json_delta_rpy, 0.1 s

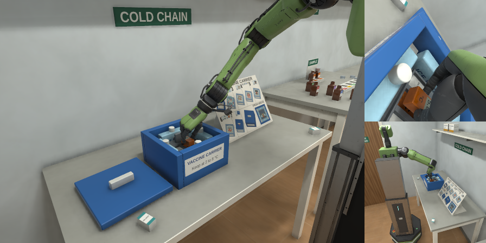R 297 -492 126, 4 -37 -93, 98 17 -3, 14, tips 14 26 124, 15 66 125, 6 45 63, -10 43 56. Base. Camera 688 227 548, -42 -82 -39, -88 47 -4

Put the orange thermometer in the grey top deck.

{"arm": {"position": {"x": -0.6, "y": -0.6, "z": -1.8}, "rotation": {"roll": 0.8, "pitch": -0.1, "yaw": 0.1}, "grip": 0.00}}
